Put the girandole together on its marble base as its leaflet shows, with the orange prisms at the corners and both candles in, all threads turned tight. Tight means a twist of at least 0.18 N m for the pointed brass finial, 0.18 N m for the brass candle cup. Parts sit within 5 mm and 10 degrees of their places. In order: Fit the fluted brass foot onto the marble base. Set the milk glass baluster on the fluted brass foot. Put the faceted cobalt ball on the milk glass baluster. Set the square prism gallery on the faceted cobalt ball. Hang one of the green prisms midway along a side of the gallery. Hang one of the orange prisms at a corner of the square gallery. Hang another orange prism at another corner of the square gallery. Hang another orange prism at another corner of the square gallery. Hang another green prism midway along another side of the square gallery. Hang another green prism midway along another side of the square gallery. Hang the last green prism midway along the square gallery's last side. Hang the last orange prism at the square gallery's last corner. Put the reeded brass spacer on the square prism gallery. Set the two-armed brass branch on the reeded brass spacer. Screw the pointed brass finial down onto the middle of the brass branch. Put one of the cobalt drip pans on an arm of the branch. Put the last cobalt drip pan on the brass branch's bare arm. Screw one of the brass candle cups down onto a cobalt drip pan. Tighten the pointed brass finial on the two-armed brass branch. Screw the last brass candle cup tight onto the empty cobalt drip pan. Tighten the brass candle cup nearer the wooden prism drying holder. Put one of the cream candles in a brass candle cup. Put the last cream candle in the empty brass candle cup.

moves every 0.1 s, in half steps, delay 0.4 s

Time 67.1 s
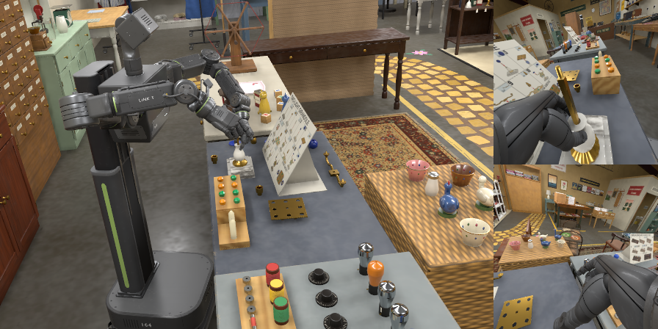C528 R483644568528587539581500442053t512495604i512584605m505537562r492534555l482533550e377613552 L476716700463589473442501582012t512476604i512440605m506462553r491465547l482465543e444649790

Lt501516500i501487500m500502506l501502503
Lt501515500i501488500m500502506r501502504l500501505
Li501495500m499500505r500500505l500501503
Li500499500m499499504r500500504
Lt500502500l500500501
Lr500500502l500500501
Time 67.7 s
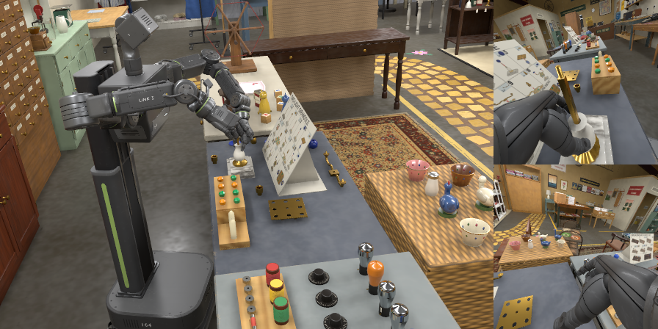C528 R483644568528587539581500442053t512495604i512584605m505537562r492534555l482533550e377613552 L476716700463589473442501582026t512486605i512431606m506463556r491466550l482466544e444649790

L498498499
L498486499l501500501
L498466501l501500501
L503440505
L511414512l500500501
L525396522e478470517
